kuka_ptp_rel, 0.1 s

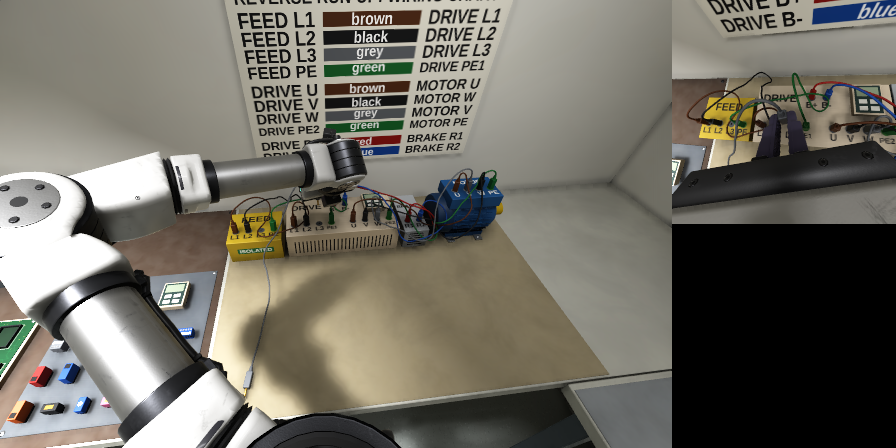R joints -52 109 92 119 117 75 90, 803 -22 185, 65 17 -74, 26 -97 0, 11. Torso joints 664. Base. Head -6 43. Camera 252 -8 608, 72 -7 -69, -10 -100 0

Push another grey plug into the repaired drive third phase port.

PTP_REL {A1 0.60, A2 -1.01, A3 1.92, A4 0.29, A5 2.84, A6 -0.34, A7 -1.65}
GRIP(0.3)
